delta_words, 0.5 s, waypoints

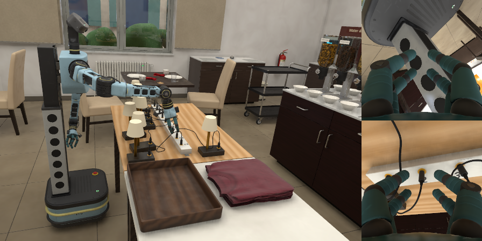R 1 573 1363, 29 96 4, -13 0 99, 38, tips 18 -27 131, 19 27 131, -19 27 131, -19 -27 131. L -813 992 1875, 18 63 -75, 81 -53 -25, 17, tips 19 17 131, 19 -17 131, -19 -16 131, -19 17 131. Base. Camera 1465, 2 36 93, 100 -7 0

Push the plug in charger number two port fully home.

R right 1 down 15 tipaway 0 close 12t500505500i500493499m500493500r500507499 L right 0 open 1t500500499i500499499m500500500r500500500 B500500500
